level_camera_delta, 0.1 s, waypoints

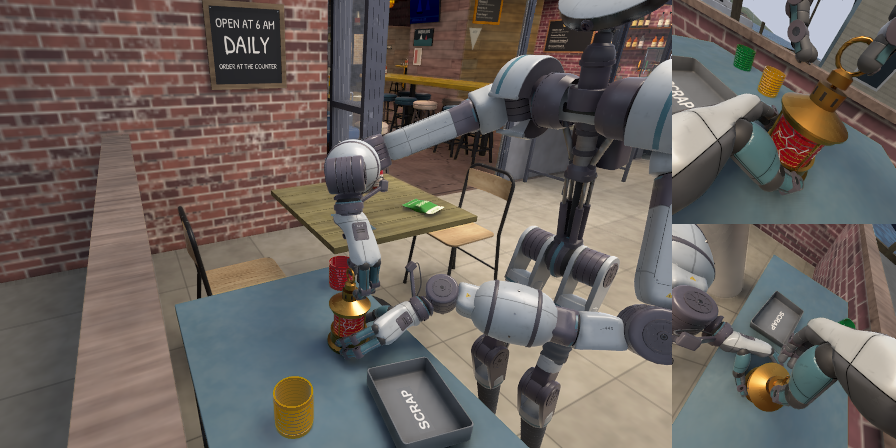R 59 498 798, -10 95 28, 30 30 -91, 44, tips 23 26 153, 34 91 155, 10 91 154. L 53 668 809, -77 55 31, 38 1 93, 87, tips 25 -5 153, 35 -110 154, 11 -114 154. Camera 694, 1 41 91, 100 -2 0

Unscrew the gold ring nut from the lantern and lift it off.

R480500495500503499501t498498500i500499500m500499500 L499509500502499499486t498464497i498520499m497518499
